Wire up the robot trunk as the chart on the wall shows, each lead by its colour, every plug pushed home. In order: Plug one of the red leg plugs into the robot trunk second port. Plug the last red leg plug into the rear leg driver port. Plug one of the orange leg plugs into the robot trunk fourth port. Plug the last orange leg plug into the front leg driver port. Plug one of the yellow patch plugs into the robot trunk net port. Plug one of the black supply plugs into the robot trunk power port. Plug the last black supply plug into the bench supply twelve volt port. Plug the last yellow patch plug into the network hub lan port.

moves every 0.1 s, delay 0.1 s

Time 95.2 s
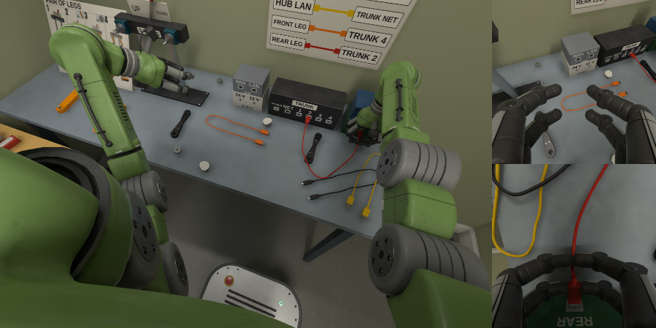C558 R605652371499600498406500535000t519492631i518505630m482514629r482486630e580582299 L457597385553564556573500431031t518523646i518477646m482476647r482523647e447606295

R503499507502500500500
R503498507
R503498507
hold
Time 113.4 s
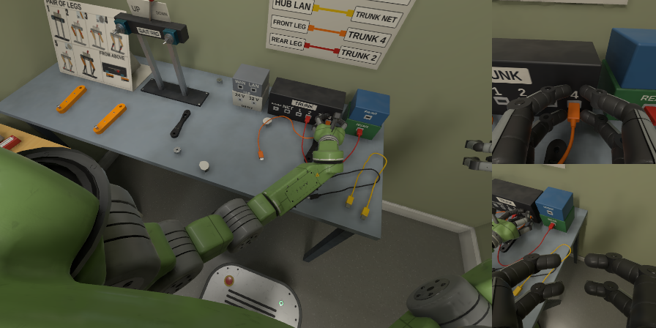C558 R633597320496570571600500506025t519479630i518519630m482520629r482480629e582599243 L579644387530531590595500468017t518518645i518485645m482482645r482518646e497624286

R471509511492499500500 L490473486500499500500
R470509512492499499500 L483469487498498500500m500501500r500499500
R469510512493499499500 L470477501494496500500r500499500
R468510513493499499500 L458490518489493500500
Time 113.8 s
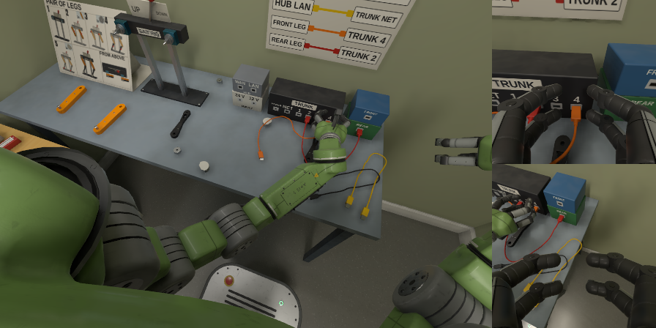C558 R622602325496577563600500507027t519478631i518521631m482522631r482478631e578601246 L576635383530532590595499469030t518524646i518477646m482476646r482524647e494625283

R468510514493499500500 L452500528487492500500
R467511514492499500500 L451502529486493500500
R466511514492499500500 L450503526486495500500
R465511514493499499500 L448501524486496500500
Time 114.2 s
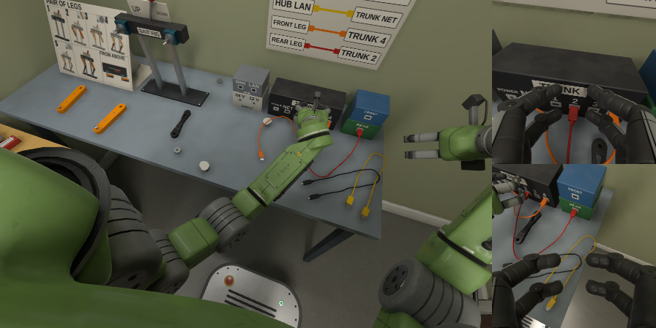C558 R609606330496584555600500508027t519478631i518521631m482522630r482478631e573601249 L558633392521547586598495478030t518524646i518477646m482477646r482524647e489622286

R464511514493499499500 L447499521486498499500
R464511514493499500500 L446496518486499498500
R463512515492499500500 L445494514487501498500
R462512515492499499500 L444491511488503498500
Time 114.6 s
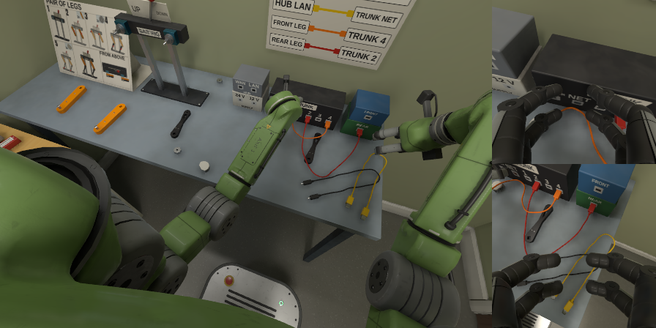C558 R595612336496589545600500509027t519478631i518521631m482522630r482478631e568601252 L536634400520562576598490483030t518524646i518477646m482477646r482524647e483619292

R461513515493499499500 L444487508490505497500
R461513515493499499500 L445483504491507497500
R460513516493499500500 L447480500493509497500
R459513517493499500500 L448477497496510497500
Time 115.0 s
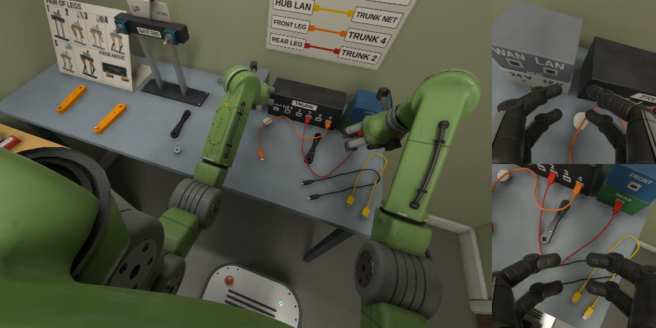C558 R580618342497594535599500510027t519478631i518521631m482522630r482478631e563599257 L514630403527572564596483478030t518524646i518477646m482477646r482524647e474615296

R459514517493499500500 L449476494498511498500
R458514517493499499500 L450474491500511499500
R457515517493499499500 L451472488502512499500
R456515517494499499500 L452472485504513500500
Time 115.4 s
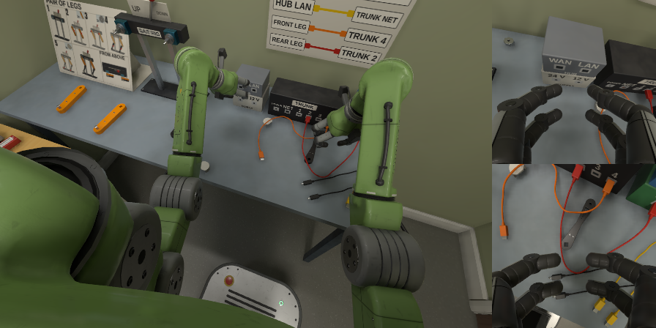C558 R563624350497597524599500511027t519478631i518521631m482522630r482478631e558596265 L493620401538573557591479465031t518524646i518477646m482477646r482524647e464610297

R455515517494499500500 L454472483506513501500
R454515518493499500500 L455472481507512502500e479494499
R454516518493499499500 L458473480508512503500
R454518519494499499500 L461475479508512504500
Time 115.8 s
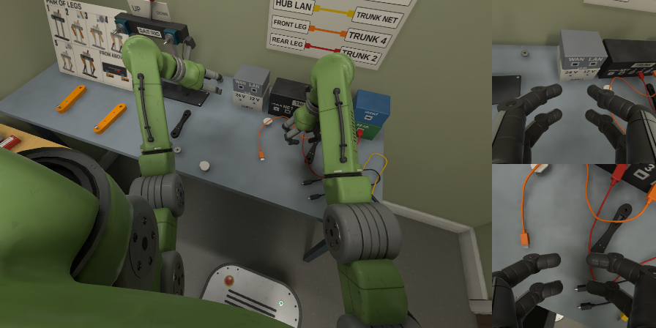C558 R544630357498599514599500513027t519478631i518521631m482522630r482478631e551592275 L474608395548568555584484448031t518524646i518477646m482477646r482524647e455607296

R456520518494499500500 L468479481508510505500
R459521516494499500500 L474482483507508504500
R465520514495499500500 L481486486505506503500
R471517512497499500500 L487490489504505503500
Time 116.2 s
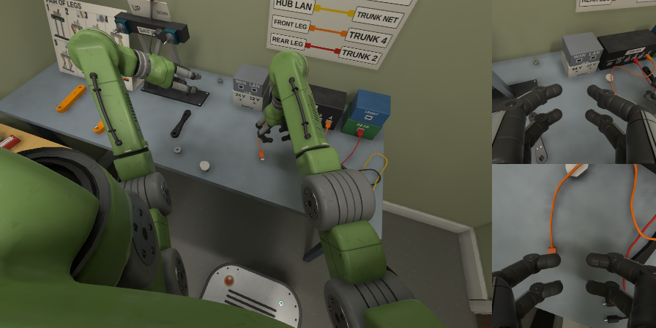C558 R526638364500600502599500514027t519478631i518521631m482522630r482478631e542586287 L460599387552564556576496435031t518524646i518477646m482477646r482524647e449605293

R479513509 L494495494
R485510506
R492505503
hold
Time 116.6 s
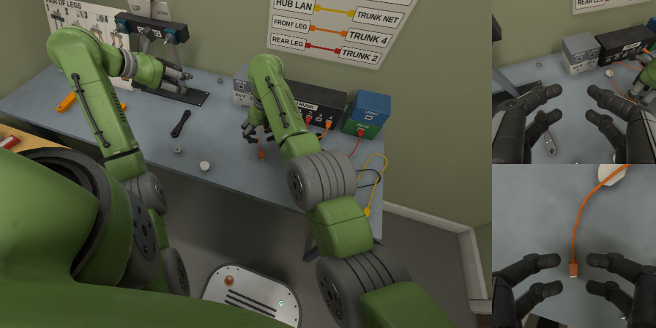C558 R516645368500600499599500515027t519478631i518521631m482522630r482478631e536584294 L456597384553564556573500432031t518524646i518477646m482477646r482524647e448604292

hold
R501499499500500500500
R501499499
hold
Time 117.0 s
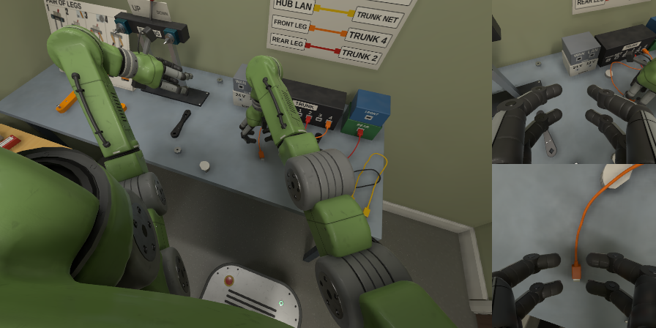C558 R515645369500600499599500515027t519478631i518521631m482522630r482478631e535584294 L457597384553564556573500432031t518524646i518477646m482477646r482524647e448603293

hold
hold
R502499498 L501498498
L502498497
hold
